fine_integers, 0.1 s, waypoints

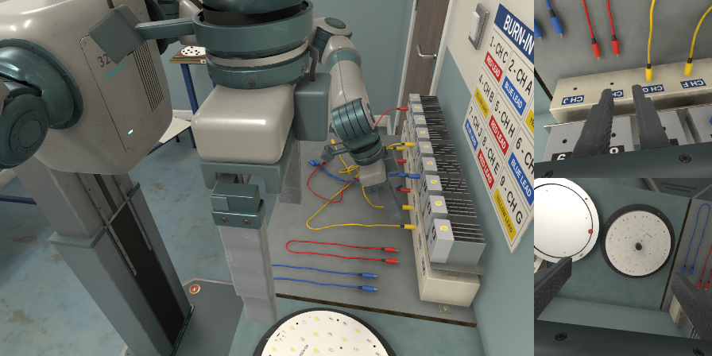R 463 -332 473, 0 0 -100, 0 100 0, 128. L 637 74 141, 43 1 -90, 0 100 1, 25. Base. Camera 521 -538 720, -22 75 -62, 97 21 -9
46293,-33169,47340,0,-31392,-20,12800,63685,7363,14111,62,27020,88,2486,0,0,0

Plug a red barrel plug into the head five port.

46306,-33185,47333,-9,-31396,-21,12800,63113,3321,6606,78,27023,45,2486,-5,4,-5
